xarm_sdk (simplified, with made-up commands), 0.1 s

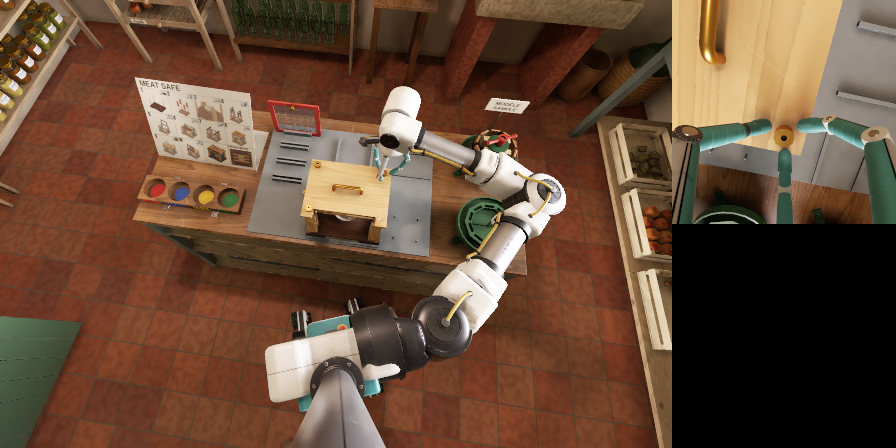R 518 -279 212, -1 0 -100, 78 -62 -1, 32, tips 0 -22 199, 20 12 199, -19 12 200. Base. Camera 50 -21 1083, 35 -7 -93, -21 -98 0
arm.set_servo_cartesian([518.0, -278.8, 211.7, -179.5, 0.5, 51.5])
arm.set_gripper_position(158)
arm.move_thumb(0.0, -22.3, 199.5)
arm.move_index(19.7, 11.7, 199.1)
arm.move_middle(-19.1, 12.1, 199.5)
base.move(0.0, 0.0, 0.0)

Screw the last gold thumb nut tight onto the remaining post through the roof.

arm.set_servo_cartesian([518.7, -276.8, 226.3, -179.4, 0.5, 52.0])
arm.set_gripper_position(159)
arm.move_thumb(0.0, -22.1, 199.5)
arm.move_index(19.9, 11.6, 199.1)
arm.move_middle(-19.6, 11.2, 199.3)
base.move(0.0, 0.2, 0.0)
